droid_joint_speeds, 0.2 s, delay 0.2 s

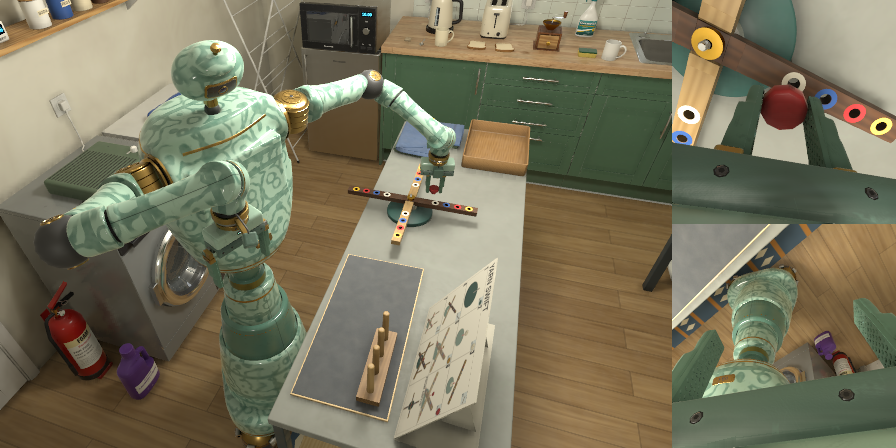R joints 119 48 -93 113 -110 123 -157, 371 -225 442, 0 0 -100, 0 -100 0, 110. L joints 79 88 -109 77 117 -70 135, 293 625 129, -2 1 -100, 78 62 -1, 34. Torso joints 466. Base. Camera 994 -567 1127, -54 54 -65, 72 69 -3

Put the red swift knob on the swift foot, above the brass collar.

[0.00, 0.00, 0.00, 0.00, 0.00, 0.00, 0.01, 0.00, -0.01, 0.00, 0.00, -0.01, 0.00, 0.02, -0.01, 0.78, 0.000, 0.000, 0.000, 0.00]
